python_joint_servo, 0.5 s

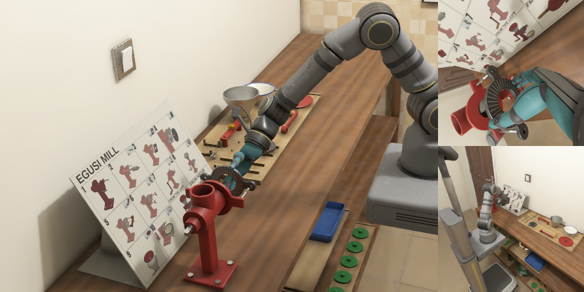R joints -30 27 -9 111 91 44 28, 465 332 175, -1 100 -2, 38 -1 -92, 72, tips 14 -3 104, 18 81 105, 3 82 105. Torso joints 537. Base. Camera -59 1409 909, 39 -79 -47, -91 -41 -8
arm.servo_j([-0.517, 0.466, -0.149, 1.935, 1.590, 0.759, 0.487])
arm.gripper.move(0.072)
arm.move_thumb(0.014, -0.003, 0.104)
arm.move_index(0.018, 0.081, 0.105)
arm.move_middle(0.003, 0.082, 0.105)
torso.move(0.537)
base.move(0.000, 0.000, 0.000)

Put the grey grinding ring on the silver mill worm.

arm.servo_j([-0.537, 0.486, -0.138, 1.891, 1.567, 0.743, 0.536])
arm.gripper.move(0.057)
arm.move_thumb(0.015, 0.020, 0.105)
arm.move_index(0.018, 0.064, 0.106)
arm.move_middle(0.003, 0.075, 0.105)
base.move(0.000, 0.000, -0.001)
